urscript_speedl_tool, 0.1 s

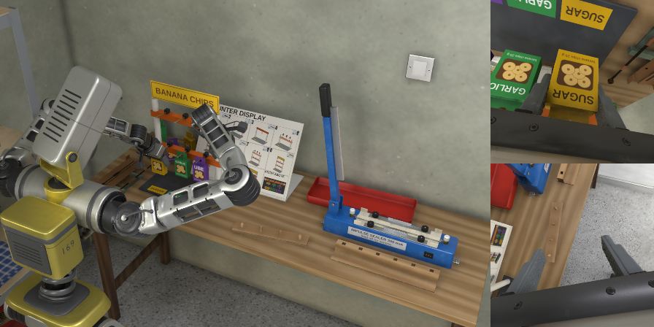R -12 943 1430, 50 87 2, 4 0 -100, 79. L -326 1170 1827, 25 84 48, -88 -1 47, 55. Base. Camera 1294, 0 54 84, 100 0 0

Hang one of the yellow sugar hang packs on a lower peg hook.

speedl(in_tool([0.000, 0.000, 0.000, 0.00, 0.00, 0.00]), a=5) # right
rq_move(72) # right
speedl(in_tool([-0.048, 0.009, 0.039, 0.00, 0.00, 0.00]), a=5) # left
rq_move(133) # left
set_base([0.000, 0.000, 0.00])
